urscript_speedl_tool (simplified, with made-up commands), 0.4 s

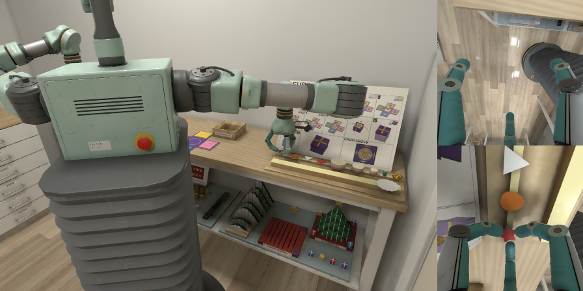R 229 495 921, 0 100 0, -81 0 -59, 25, tips 0 -21 132, 16 9 132, -18 11 132. L -564 286 1043, 0 100 0, 100 0 9, 142, tips 0 82 147, 71 -41 147, -71 -41 147. Base. Camera 1342, -2 44 90, 100 4 0

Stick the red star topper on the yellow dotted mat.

right: speedl(in_tool([-0.180, 0.098, -0.017, 0.00, 0.00, 0.00]), a=5)
right: rq_move(218)
right: set_thumb([0.000, 0.000, 0.000])
right: set_index([0.000, 0.000, 0.000])
right: set_middle([0.000, 0.000, 0.000])
left: speedl(in_tool([0.001, -0.001, 0.001, 0.00, 0.00, 0.00]), a=5)
left: rq_move(0)
left: set_thumb([0.000, 0.000, 0.000])
left: set_index([0.000, 0.000, 0.000])
left: set_middle([0.000, 0.000, 0.000])
set_base([0.000, 0.000, 0.000])
